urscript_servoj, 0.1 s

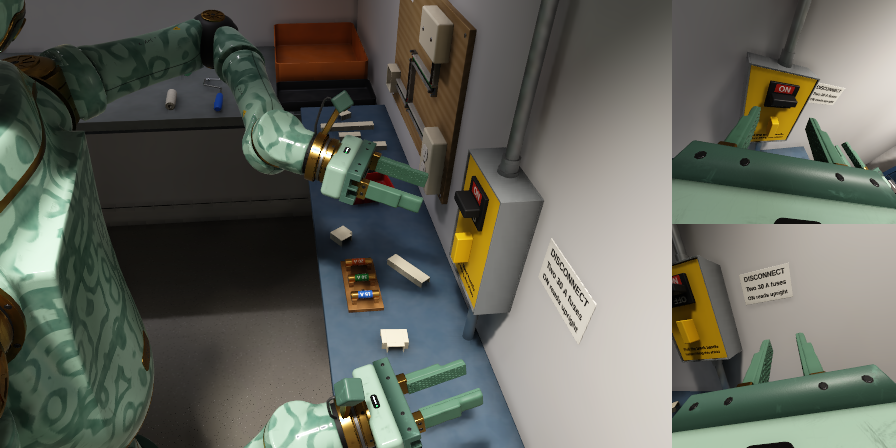R joints 0 11 -16 115 -62 -23 -106, 524 -204 172, 98 -1 19, -2 -100 7, 34. L joints 98 38 -104 122 19 -62 -62, 544 27 293, 84 -50 -20, -49 -87 10, 64. Torso joints 386. Base. Camera 275 -526 700, 21 76 -61, 96 -26 1
servoj([-0.0059, 0.1877, -0.2752, 2.0055, -1.0805, -0.4094, -1.8485]) # right
rq_move(177) # right
servoj([1.7104, 0.6565, -1.8073, 2.1380, 0.3307, -1.0870, -1.0870]) # left
rq_move(106) # left
set_torso([0.386])
set_base([0.000, 0.000, 0.0000])

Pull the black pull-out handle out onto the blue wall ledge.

servoj([0.0245, 0.1010, -0.3232, 1.9828, -0.9071, -0.6019, -1.9533]) # right
servoj([1.7320, 0.5144, -1.7827, 2.0935, 0.6043, -1.3592, -1.0372]) # left
